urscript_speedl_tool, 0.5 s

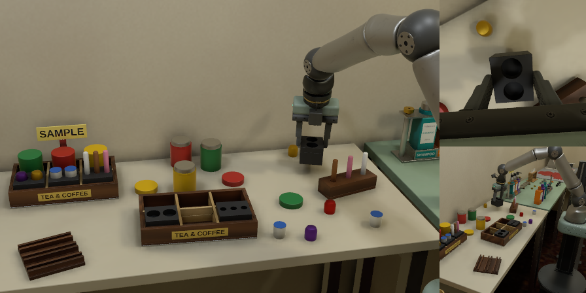R 249 669 1412, 2 99 16, 99 0 -12, 57. Camera 1573, 1 44 90, 100 -2 0

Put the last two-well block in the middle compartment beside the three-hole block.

speedl(in_tool([-0.137, -0.112, -0.059, 0.12, 0.00, -0.73]), a=5)
rq_move(144)
